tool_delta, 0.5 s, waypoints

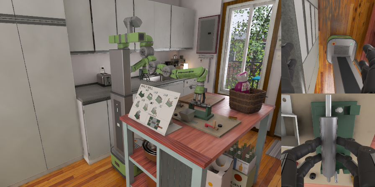R 458 444 1242, 0 100 0, 69 0 72, 22, tips 19 -18 146, 18 21 147, -18 20 146, -18 -18 146. L 46 426 2191, 0 100 0, 64 0 -77, 126, tips 18 74 147, 18 -74 147, -18 -74 147, -18 74 147. Base. Camera 566, -1 27 96, 100 2 0

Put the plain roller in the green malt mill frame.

R500500518500500500485t500534481i500450465m500452466r500544471 L500500500 B500500500
